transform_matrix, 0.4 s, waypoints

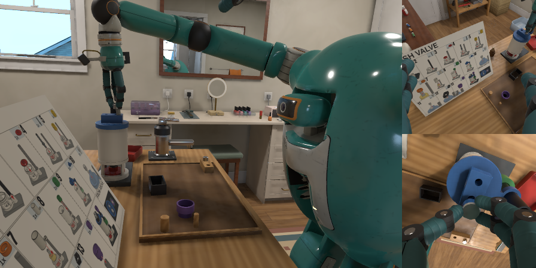R 575 -208 228, -9 -2 -100, 38 -92 -1, 13, tips 0 -15 145, 12 15 146, -12 15 146. L 424 231 426, 70 -45 -56, -57 -82 -4, 126, tips 0 75 145, 12 -74 147, -12 -74 147. Base. Camera 495 589 333, -19 -95 -23, -98 18 5
right matrix: 0.920 0.383 -0.088 0.575 0.382 -0.924 -0.022 -0.208 -0.090 -0.014 -0.996 0.228; gripper: 0.013; thumb: 0.000 -0.015 0.145; index: 0.012 0.015 0.146; middle: -0.012 0.015 0.146
left matrix: 0.438 -0.567 0.698 0.424 -0.347 -0.823 -0.451 0.231 0.830 -0.044 -0.557 0.426; gripper: 0.126; thumb: 0.000 0.075 0.145; index: 0.012 -0.074 0.147; middle: -0.012 -0.074 0.147
base: 0.000 0.000 0.000

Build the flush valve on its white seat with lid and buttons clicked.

right matrix: 0.920 0.382 -0.090 0.575 0.382 -0.924 -0.022 -0.209 -0.092 -0.014 -0.996 0.222; gripper: 0.000; thumb: 0.000 0.006 0.134; index: 0.012 -0.004 0.138; middle: -0.012 -0.002 0.139
left matrix: 0.439 -0.567 0.697 0.425 -0.347 -0.822 -0.451 0.231 0.829 -0.043 -0.558 0.425
